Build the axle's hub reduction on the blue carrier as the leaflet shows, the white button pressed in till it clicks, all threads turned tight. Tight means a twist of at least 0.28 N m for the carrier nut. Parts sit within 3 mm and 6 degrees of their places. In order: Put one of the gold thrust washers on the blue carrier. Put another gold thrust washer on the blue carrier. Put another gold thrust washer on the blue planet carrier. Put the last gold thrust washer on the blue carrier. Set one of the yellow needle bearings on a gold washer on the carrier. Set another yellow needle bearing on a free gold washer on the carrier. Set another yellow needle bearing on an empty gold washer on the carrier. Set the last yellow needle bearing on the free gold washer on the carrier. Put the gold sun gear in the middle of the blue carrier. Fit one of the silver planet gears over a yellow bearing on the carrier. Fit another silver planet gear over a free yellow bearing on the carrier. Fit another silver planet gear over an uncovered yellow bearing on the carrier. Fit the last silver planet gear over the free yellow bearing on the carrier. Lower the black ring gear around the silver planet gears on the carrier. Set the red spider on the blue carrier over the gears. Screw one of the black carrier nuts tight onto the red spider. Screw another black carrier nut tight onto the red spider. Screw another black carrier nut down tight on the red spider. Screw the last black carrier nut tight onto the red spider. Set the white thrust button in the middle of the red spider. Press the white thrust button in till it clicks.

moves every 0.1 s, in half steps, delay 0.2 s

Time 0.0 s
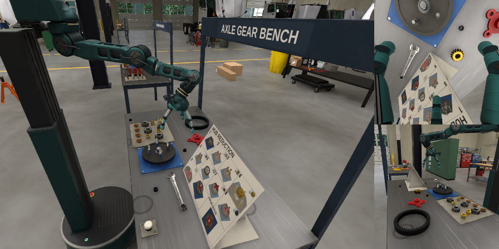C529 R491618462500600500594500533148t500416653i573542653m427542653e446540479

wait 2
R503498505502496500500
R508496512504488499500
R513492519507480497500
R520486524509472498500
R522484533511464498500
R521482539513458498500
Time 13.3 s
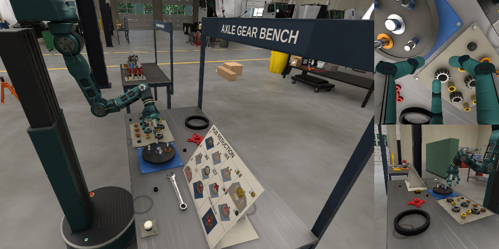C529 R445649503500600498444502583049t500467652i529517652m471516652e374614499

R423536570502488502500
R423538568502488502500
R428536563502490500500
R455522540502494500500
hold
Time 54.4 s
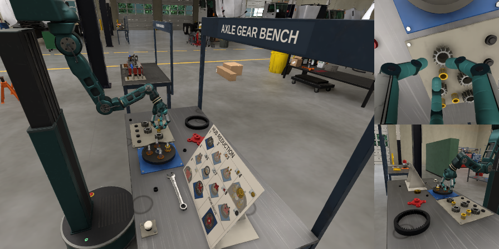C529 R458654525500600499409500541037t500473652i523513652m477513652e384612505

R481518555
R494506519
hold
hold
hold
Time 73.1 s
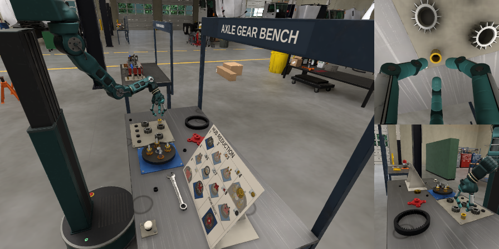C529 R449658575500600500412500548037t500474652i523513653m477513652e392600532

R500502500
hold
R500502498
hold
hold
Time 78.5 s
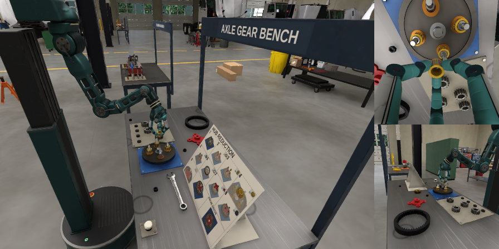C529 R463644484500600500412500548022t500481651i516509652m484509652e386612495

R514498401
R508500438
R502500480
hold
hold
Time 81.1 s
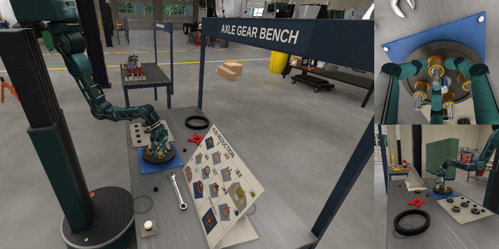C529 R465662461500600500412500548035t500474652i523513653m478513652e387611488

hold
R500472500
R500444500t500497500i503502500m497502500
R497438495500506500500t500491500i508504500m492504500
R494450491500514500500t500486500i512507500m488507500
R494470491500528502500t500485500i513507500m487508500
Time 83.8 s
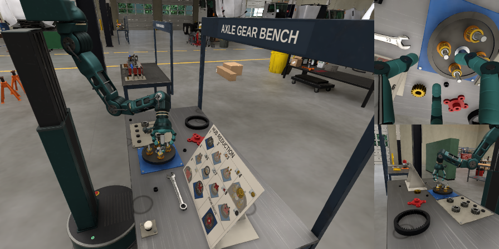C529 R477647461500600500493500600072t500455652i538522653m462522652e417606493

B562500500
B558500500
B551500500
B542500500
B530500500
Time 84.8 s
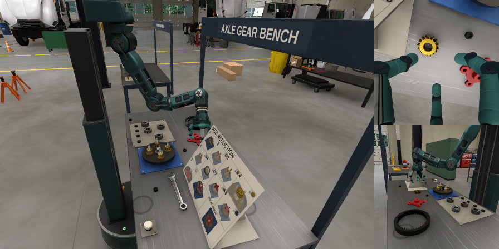C529 R519647476500600500493500600072t500455652i538522653m462522652e455606506

hold
hold
hold
hold
hold
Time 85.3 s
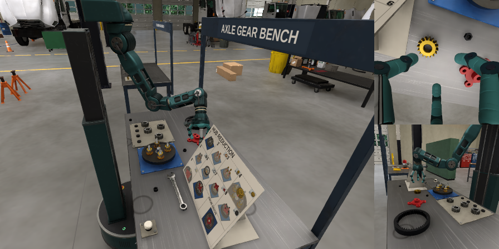C529 R519647475500600500493500600072t500455652i538522653m462522652e455606506

hold
R501538494
R501574486
R502586480
R507576477
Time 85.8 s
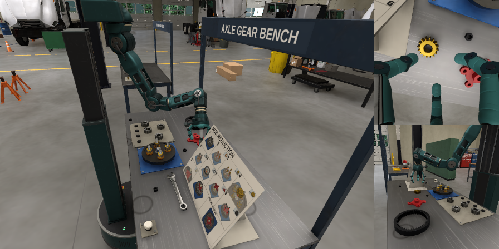C529 R519650475500600500493500600072t500455652i538522653m462522652e454607506

R510560480
R511544484
R508532491
R502524498
R500514500
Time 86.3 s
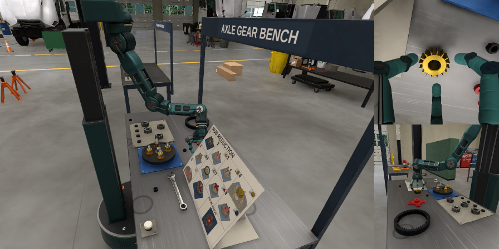C529 R521669469500600500493500600072t500455652i538522653m462522652e456605504

hold
hold
Rt500502500i497498500m502499500
Rt500505500i495497500m504498500
hold
Rt500505500i495497500m504498500
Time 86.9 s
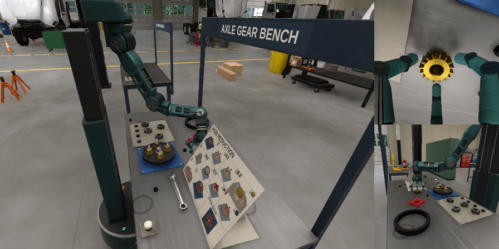C529 R521672469500600500493500600070t500456652i537521653m462522652e457605504

Rt500505500i495497500m504498500
Ri499499500m504498500
Rt500499500m504498500
Rm504498500
Rm504498500
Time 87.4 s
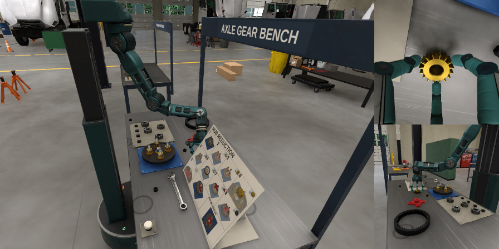C529 R521672469500600500493500600059t500462653i533519653m468519652e457605504

Rt500504499i495497498m504498499
Rt500511497i486492495m511494496
Rt500517495i479488492m519489492
Rt500517495i478487492m520488492
R500498500
Rm514492494
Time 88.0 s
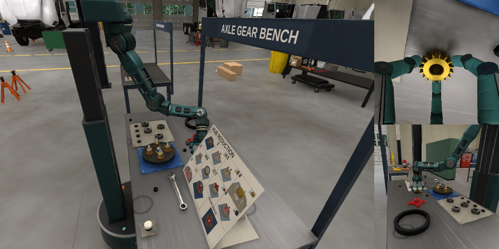C529 R521672469500600500493500600053t500462652i531518652m473516651e457605504

hold
Ri480488492
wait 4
R500496500
hold
Rt500516495i480487492
Ri480487492
Ri480487492
R498494502i480487492
R494478509i480487492
R488458518i481486492m514493495
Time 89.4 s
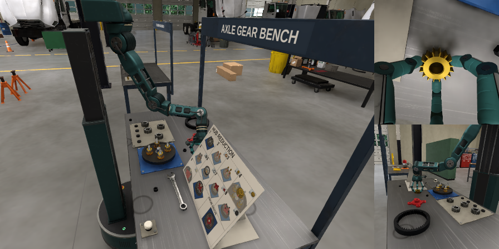C529 R521672469500600500493500600051t500464652i531518652m475515651e456605504

R484450529i481486492m514493495
R481444535i481486492m514493495
R485442525i481486492m514493494
R493442513500498500500i481486492m514493494
R496448518500486502500i481486492m514493494
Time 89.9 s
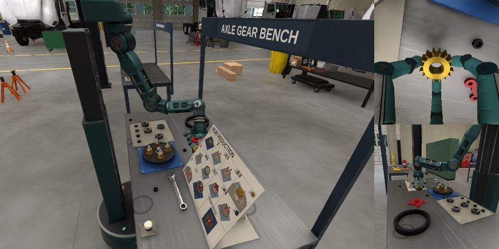C529 R517659476501600500493500600051t500464652i531518652m475515651e451608507

R494452531500470502500i481486492m514493494
R489460545502458500500i481486492m514493494
R485464554502452500500i481486492m514493494
R484466558500452500500i481485492m514493494
R485468552500454500500i481485492m514493494
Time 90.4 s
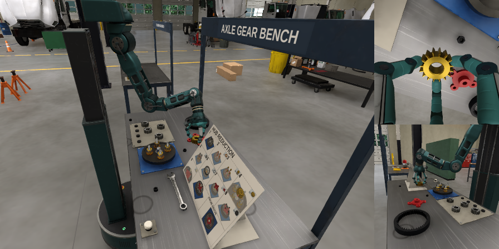C529 R515648484500600500470500595051t500464652i531518652m475515651e448609509

R492480531500472500500i481485492m514493494
R498494510500490500500i481485492m514493494
Ri481485492m514493495
R500498500i481485492m514493495
Ri481485492m514494495 B499500500
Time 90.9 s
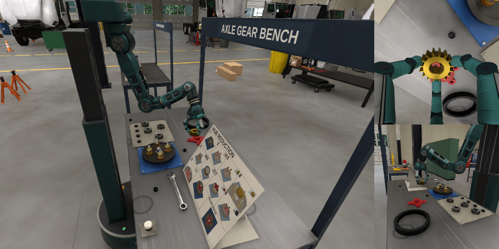C529 R513644492500600499445500584051t500464652i531518652m475515651e443611512

Ri481485492m514494494 B493500500
Ri482485492m514494494 B480500500
Ri482485492m514494494 B466500500
Ri482485492m514494495 B454500500
R487492495i482485492m513494495 B446500499
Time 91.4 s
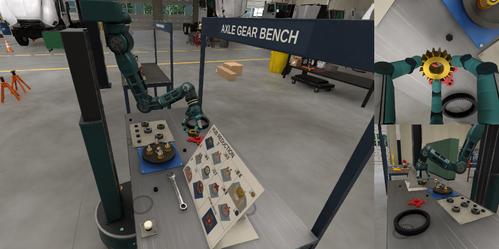C529 R507644490499600499445500584051t500464652i531518652m475515651e436611510

Ri482484492m513494495 B441500499
Ri482484492m513494495 B439500499
Ri482484492m513494495 B441500500
Ri482484492m513494495 B447500500
Ri482484492m513494495 B456500500
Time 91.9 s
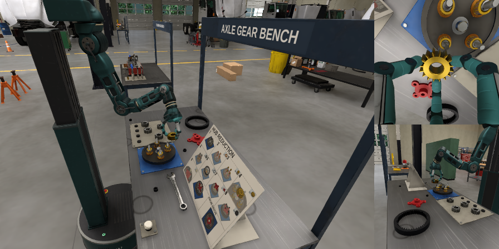C529 R476643479500600500446500584051t500464652i531518652m475515651e406611499

Ri482484492m513494495 B467500499
Ri482484492m513495495 B481500500
Ri482484492m513495495
Ri482484492m513495495
Rt501516495i482484492m513495495
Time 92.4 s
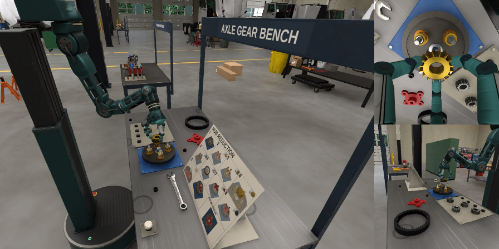C529 R461643474501600500446500584051t500464652i531518652m475515651e392611494

Rt501516495i482484492m512495495
Rt501516495i482484492m512495496
Rt501516495i482484492m512495496
Rt501516495i482484492m512495496
Rt501516495i482484492m512495495
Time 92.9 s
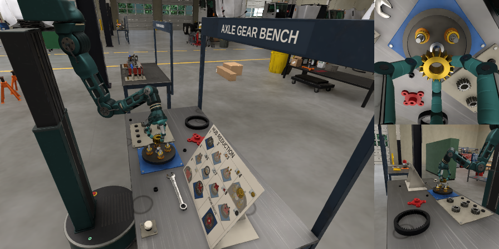C529 R462643474500600500446500584051t500464652i531518652m475515651e392611494

Rt501516495i482484492m512495496
Rt501516495i482484492m512495496
R498506500t501516495i482484492m512495496
R498528500t501516495i482484492m512495496
R500548500t501516495i482484492m512495496
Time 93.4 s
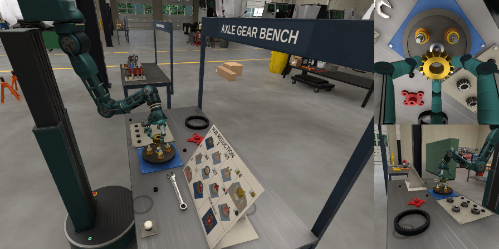C529 R462644475500600500446500584051t500464652i531518652m474515651e392612494

R500550500t501516495i482484492m512496496
R500540500t501516495i482483492m512496496
R500532500t501516495i482483492m512496496
R500528500t501516495i482483492m512496496
R500526502t501516495i482483492m512496496
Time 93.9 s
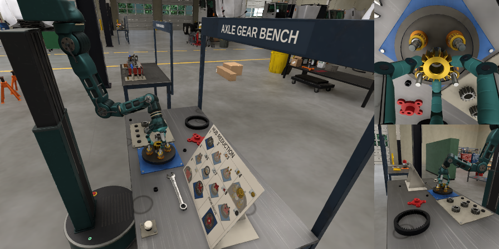C529 R462656474500600500446500584051t500464652i531518652m474515651e388612495

R500524500t500510497i489490496m507497498
Rt500502500i498498500m501500500
Rt500499500i501500500m499500500
Rt500499500i501501500m499501500
Rt500499500m498501500
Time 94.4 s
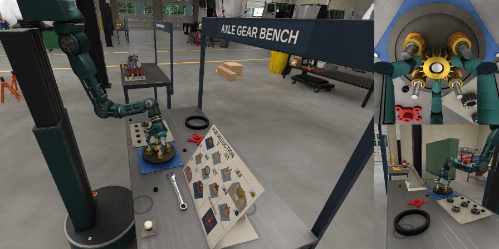C529 R462661474500600500446500584053t500463652i532518652m474515652e388613495

hold
R500500500
Rt500500499
Ri500500499
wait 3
Ri499499500
R500498500
R500476500
R500446502t500499500i500500501m499501500
R496436520i501500500m497502500
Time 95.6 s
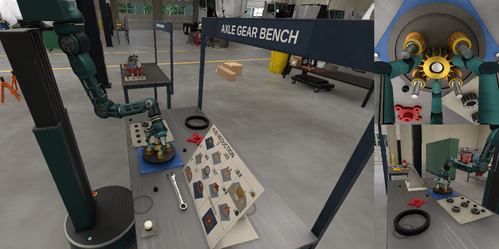C529 R462659474500600500446500584057t500461651i533519652m472516652e388613495

R494442542t500499501m494503500
R491464567500502500500i501501500
R488486589
R484502599500502502500m498501500
R484508599502502502500
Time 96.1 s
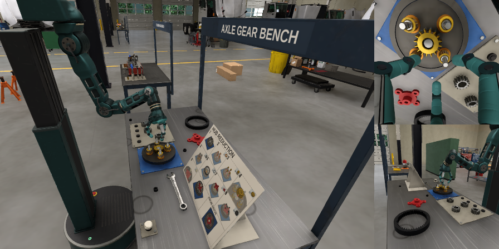C529 R461647488501600499446501584062t500460652i534520652m466519652e389612498

R487520597502502500500
R487530595502502500500
R487540593
R489544587502502500500
R493530558
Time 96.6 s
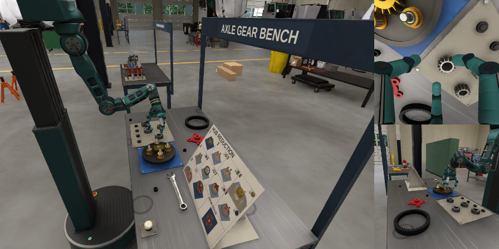C529 R457654514500600499448500585063t500460652i534520652m466520652e388612505

hold
R500500502
hold
hold
hold
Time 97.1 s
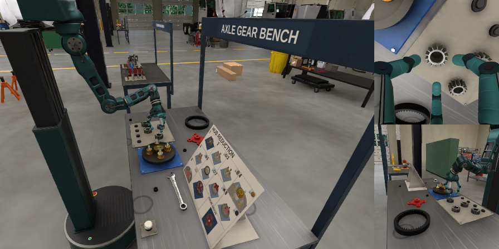C529 R456657522500600500449500586063t500460652i534520652m466520652e389612507

R500502500
hold
hold
hold
R500534500
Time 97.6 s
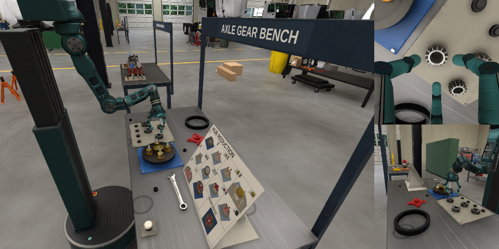C529 R456658522500600500448500586063t500460652i534520652m466520652e389612507

R500566502
R498564502
R500540502
R500520500
hold
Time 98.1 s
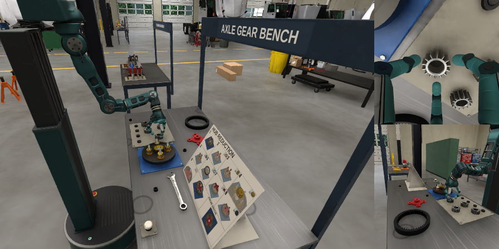C529 R455669522500600500448500586063t500460652i534520652m466520652e388612507

hold
Rt500502500i498499500m502499500
Rt500504500i496498500m504498500
Rt500504500
Rt500504500i496498500m504498500
Rt500504500i496498500m503498500
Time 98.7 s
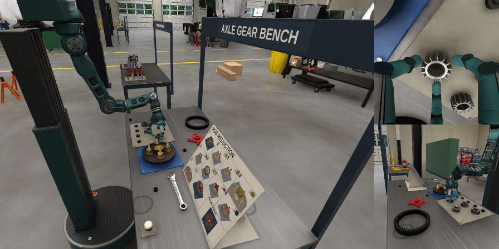C529 R455670522500600500448500586057t500464652i532518652m468518652e388612507

Rt500504500i496498500m503498500
Rt500504500i501500500m503498500
Rt500503499i496498499m503498499
Rt500509497i488493496m511493496
Rt500514495i480488492m519489492
Rt500516494i479488491m520488491
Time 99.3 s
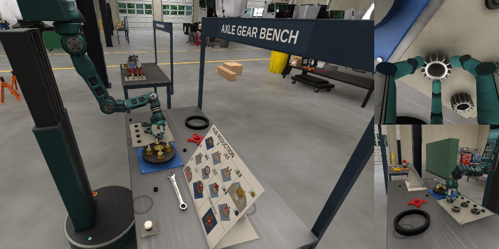C529 R455670522500600500448500586050t500467652i529517652m471517652e388612507

Ri481489492m519489492
Rt500517494i484491493m517490493
Rt500516494
Rm516490493
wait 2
R500474498
R504446493500502500500i485490493m516489493
R513434474500512500500i485490493m516489493
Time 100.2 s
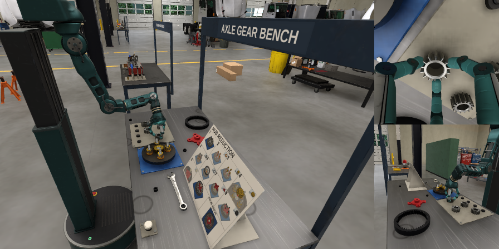C529 R455670522500600500448500586045t500467652i525515651m474515651e387612507

R522432453500524500500i485490493m516489493
R529432436500532500500i485490493m515489493
R533438429500536500500i486490493m515488493
R534446423500538502500i486490493m515488493
R535454417498538502500i486489494m515488493
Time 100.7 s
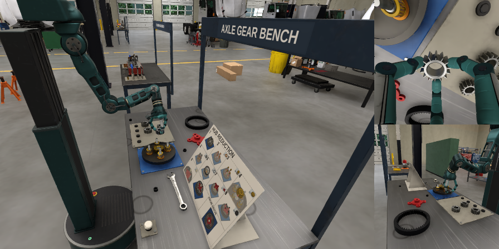C529 R461653511500600501466500594045t500467652i525515651m474515651e395610505

R538468412498538500500i486489494m515488493
R540482410500538500500i486489494m515488493
R540492410500536500500t500517494i486489494m515487493
R537496416498534500500i486489494m514487493
R523498447498520500500i486489494m514487493
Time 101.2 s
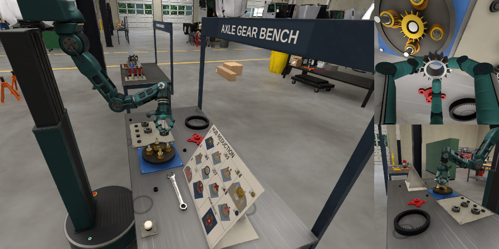C529 R471644488500600501501499600045t500467652i525515651m474515651e409604499

R508498481i486488493m514487493
Ri486488493m514487493
Ri487488493m514486493
Ri487488493m514486493
Ri487488494m514486493
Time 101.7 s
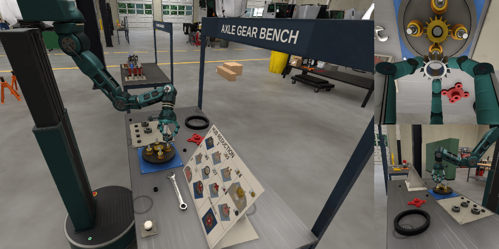C529 R475644478500600500513500599045t500467652i526515651m474515651e413602496

R500514500498504500500i487488494m514486493
R498538500498506500500i487488494m513486493
R498550500498506500500i487488494m513486493
R498546500i487488494m513486494
R500538500i487488494m513485494
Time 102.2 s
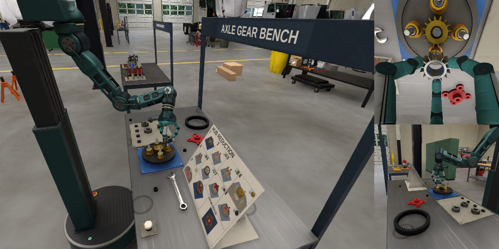C529 R474649478500600499516501599045t500467652i525515651m474515651e412602496

R500532500i488488494m513485494
R500528500i488488494m513485493
R500526500i488488494m513485493
R500520500t500509497i494494497m507492497
Rt500501500i499500500m500500501
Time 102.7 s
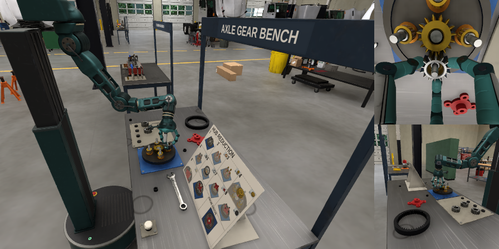C529 R475659478500600499516501599045t500467652i526515651m474515651e411603496

Rt500499500i501500500m499500500
R498500500t500499500i501501500m499501500
Rt500498500i501501500m499501500
Rm499501500
hold
hold
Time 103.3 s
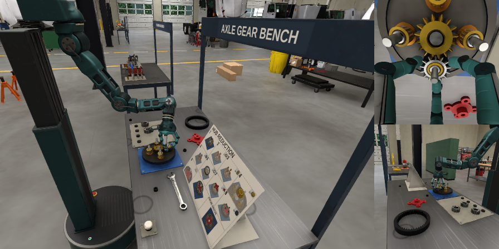C529 R475661478500600499516501599051t500464653i528516652m472516652e411603496

Rt500500499
Ri501500500
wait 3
R500468500
R497440505t500498501i503502500m497502500
R487434522500492500500t500496501i505503500m495503500
R473446542500482502500i505503500m495503500
R456466565500474502500t500498500
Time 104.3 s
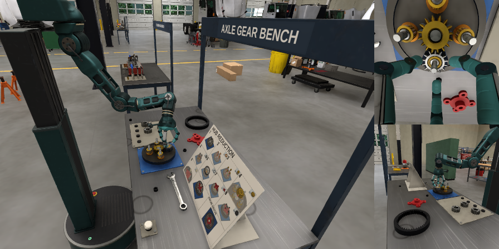C529 R473652480500600499514501599057t500462652i531518652m469518652e410603497

R447488581502468500500i502501501
R442502588502466500500
R442506588500464500500
R444512587500464500500
R444518587502464502500
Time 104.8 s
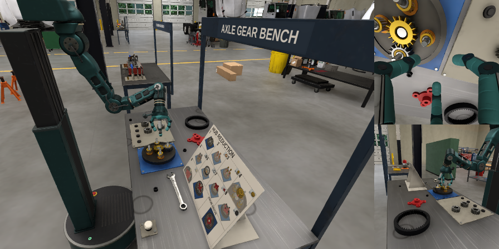C529 R460648501501600499485502599063t500460652i535520653m466520652e396610504

R444522585502466502500
R444524585502466500500
R444524585502464500500
R444524585502464502500
R446524585502466500500
